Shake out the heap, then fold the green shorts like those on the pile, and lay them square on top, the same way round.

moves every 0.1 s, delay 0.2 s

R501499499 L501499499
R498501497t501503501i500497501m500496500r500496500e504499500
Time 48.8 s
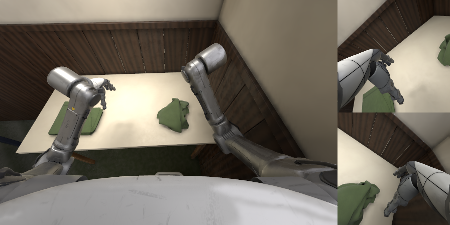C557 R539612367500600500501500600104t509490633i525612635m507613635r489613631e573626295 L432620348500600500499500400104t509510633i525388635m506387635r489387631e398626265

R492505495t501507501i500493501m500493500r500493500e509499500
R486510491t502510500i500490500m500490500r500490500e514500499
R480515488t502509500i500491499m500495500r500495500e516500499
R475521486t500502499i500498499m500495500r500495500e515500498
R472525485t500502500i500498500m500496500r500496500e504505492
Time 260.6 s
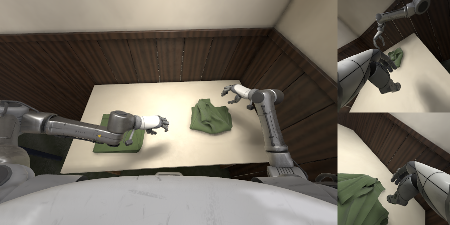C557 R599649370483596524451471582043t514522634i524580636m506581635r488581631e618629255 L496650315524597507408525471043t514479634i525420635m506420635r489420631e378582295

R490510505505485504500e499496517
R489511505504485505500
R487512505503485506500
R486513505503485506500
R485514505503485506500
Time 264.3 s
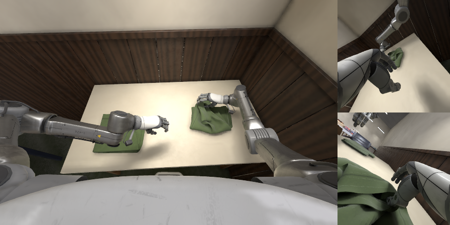C557 R568678380445582515421443522053t513516634i525585636m506585635r488586631e603621290 L496650315524597507408525471043t514479634i525420635m506420635r489420631e378582295

R495497499
hold
hold
hold
R501499496t501505500i500496500m500497500r500497500
R501500494t501507500i500495500m500495500r500495500
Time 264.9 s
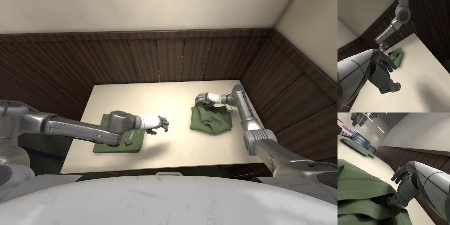C557 R565677380445582516421443522054t513516634i525585636m506585635r488586631e601622289 L496650315524597507408525471043t514479634i525420635m506420635r489420631e378582295

R501500495i500495500m500495500
Rt501505500i500495500m500495500r500495500
Rt501504500i500495500m500495500r500496500
Rt501504500i500495500m500495500r500496500
Rt501504500i500495500m500495500r500496500
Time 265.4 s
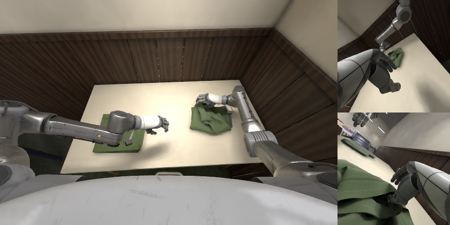C557 R566678379445582516421443522039t514523634i524578636m506579635r488580631e602623288 L496650315524597507408525471043t514479634i525420635m506420635r489420631e378582295

Rt501504500i500495500m500495500r500496500
Rt501505500i500495500m500495500r500496500
Rt501505500i500494500m500495500r500496500
Rt501505500i500494500m500495500r500496500
Rt501505500i500494500m500495500r500496500
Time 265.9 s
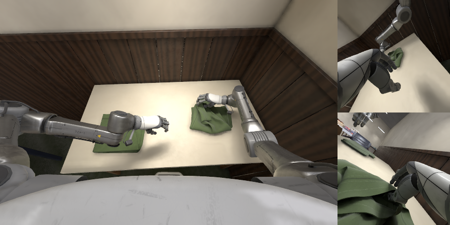C557 R566678379445582516421443522027t515528634i525571636m506571635r488574631e602623288 L496650315524597507408525471043t514479634i525420635m506420635r489420631e378582295

Rt501505500i500494500m500495500r500496500
Rt501505500i500494500m500495500r500496500
Rt501505500i500493500m500495500r500496500
Rt501505500i500493500m500495500r500496500
Rt501506500i500492499m500495500r500496500
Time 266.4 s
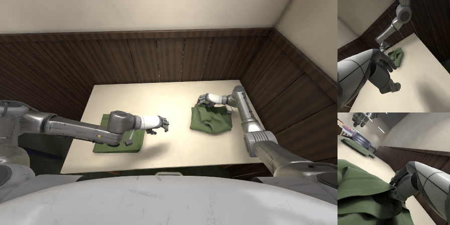C557 R566678379445582516421443522010t516536635i525562636m506563635r488567631e602623288 L496650315524597507408525471043t514479634i525420635m506420635r489420631e378582295

Rt501506500i500492498m500495500r500496500
Rt501507499m500494499r500496500
Rt501504499m500494499r500496500
Rt501505498i499498499r500495500
Rt502519493i497490496m500495497r500493500
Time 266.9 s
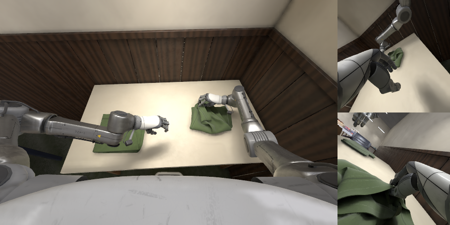C557 R566678379445582516421443522002t516538636i526555636m507557636r488561631e602623288 L496650315524597507408525471043t514479634i525420635m506420635r489420631e378582295

Rt504533487i495483493m499492495r500493500
Rt506542479i494477489m499489493
Rt506541479
Rt505540480
R500498499500501499500t505540480
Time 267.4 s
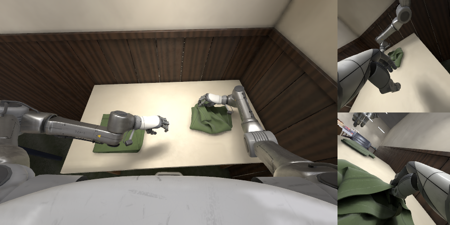C557 R566678379445582516421443522000t517541635i525555636m507556636r488552631e602623288 L496650315524597507408525471043t514479634i525420635m506420635r489420631e378582295

R499496499499503498500t505540480
R497494499499506497500t505540479
R495492500499508496500t505540479
R494490500498511495500t505540479
R493489501497513495500t505540479
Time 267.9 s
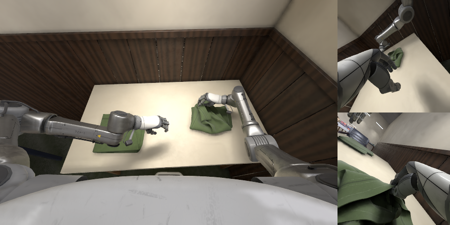C557 R565676379449584518421446528000t517541635i525555636m508556636r488552631e603625284 L496650315524597507408525471043t514479634i525420635m506420635r489420631e378582295

R492490501497514494500t505540479
R491492501498515494500t505540479
R491494502497515494500t505540479
R491495502496514494500t505540479m498488493
R491496503496514494500t505540479
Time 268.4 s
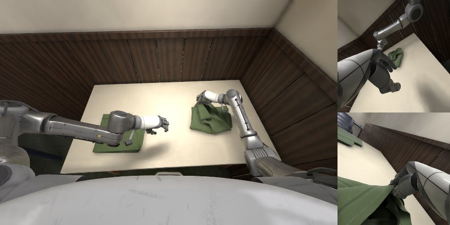C557 R562672380464590523425457551000t517541635i525555636m508556636r488552631e602631272 L496650315524597507408525471043t514479634i525420635m506420635r489420631e378582295

R491497503495514495500t505540479
R492496504495515495500t505540480m499488494
R491497504495515494500t505540480
R491498503495514494500t505540480
R493498503496512495500t505540479i494476488e481503504
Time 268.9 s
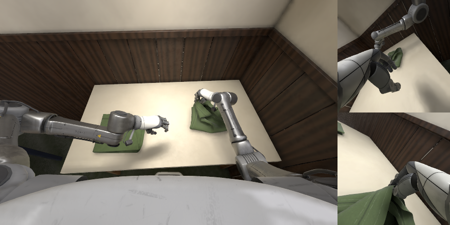C557 R558671382477595522437468571000t517541635i525555636m506556635r488552631e594636268 L496650315524597507408525471043t514479634i525420635m506420635r489420631e378582295

R495499503497510496500t505540479e490500505
R496500502497507497500t505540479e496499505
R497499501498504498500t505539480i493477489e498499504
Rt505539480
R500499499t505539480
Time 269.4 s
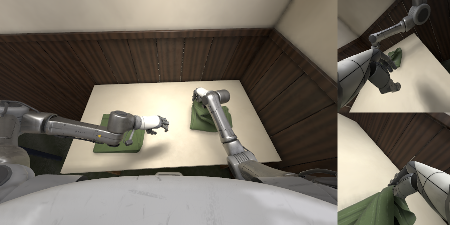C557 R555670384489598518451479584000t517542635i526555636m506556636r488552631e586638269 L496650315524597507408525471043t514479634i525420635m506420635r489420631e378582295

Rt505540480
Rt505540480
Rt505540480
Rt505540479
R501499499t505540479
R502499499t505540479
Rt505540479
Rt505540479
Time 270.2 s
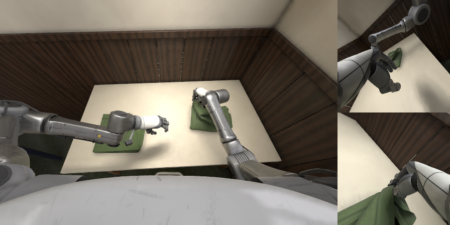C557 R555670384490598518452480585000t517542635i526555636m506556636r488552631e586638270 L496650315524597507408525471043t514479634i525420635m506420635r489420631e378582295

Rt505540479
R500499500t505540479
R498499501499502500500t505540479
R497499502498504499500t505540479
R495500504497506498500t505540479e493497510
R493500506495508498500t505540479e497495514
R493501508494510498500t505540479e497493518
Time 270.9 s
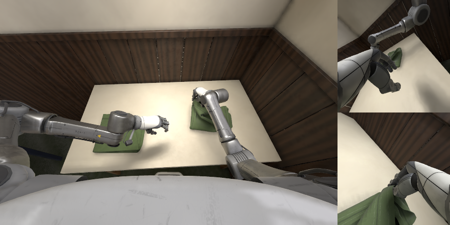C557 R555670385491598516454481587000t517542635i526555636m506556636r488552631e584638271 L496650315524597507408525471043t514479634i525420635m506420635r489420631e378582295

R492501509493512497500t505540479e494492520
R492502509493512497500t505540479e493491521
R492503508493512497500t505540479e494491521
R494504507492511497500t505540479e496489522
R495505507492510498500t505540479e497487524
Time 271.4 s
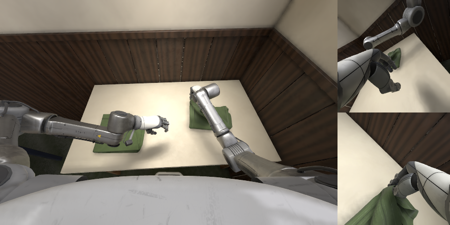C557 R551672389497600505471494596000t517542635i526555636m506556636r488552631e582634279 L496650315524597507408525471043t514479634i525420635m506420635r489420631e378582295

R495507507491510499500t505540479e497485525
R496509507491510499500t505540479e495485525
R497510506491509499500t505540479e491487523
R497510505492508499500t505540479e492487520
R498507503495506499500t505540479e495489516
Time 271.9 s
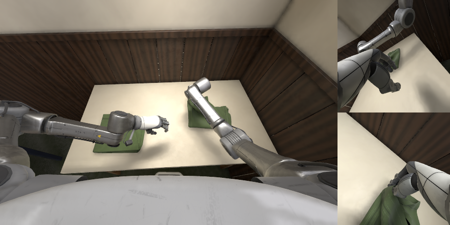C557 R548676393500600491489509599000t517542635i526555636m506556636r488552631e580628291 L496650315524597507408525471043t514479634i525420635m506420635r489420631e378582295

R500504501497504499500t505540479e498491511
R500502500t505540479
Rt505540479
R500499499t505540479
Rt505540479
